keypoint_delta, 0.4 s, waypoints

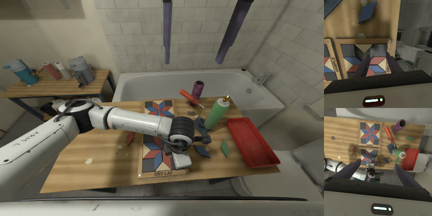R 83 133 285, 0 100 0, 100 0 0, 128. L 53 513 136, 0 100 0, 21 0 -98, 59. Base. Head 0 50. Camera 563, 0 77 64, 100 0 0

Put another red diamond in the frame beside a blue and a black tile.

R500500500 L382485563522499526475499476 E500499
